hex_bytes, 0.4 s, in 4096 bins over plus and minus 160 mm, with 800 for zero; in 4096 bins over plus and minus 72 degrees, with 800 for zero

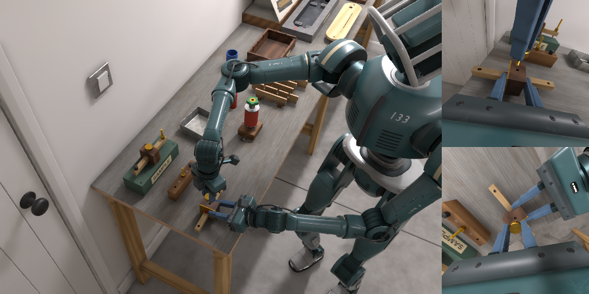R -32 1047 714, -1 100 0, 63 0 -78, 24. L -10 1108 705, -84 34 41, 44 0 90, 35. Base. Camera 1149, 0 75 66, 100 -1 0

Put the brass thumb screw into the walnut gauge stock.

82D8028697F28127FCFFF800800800800800800FFF800800800
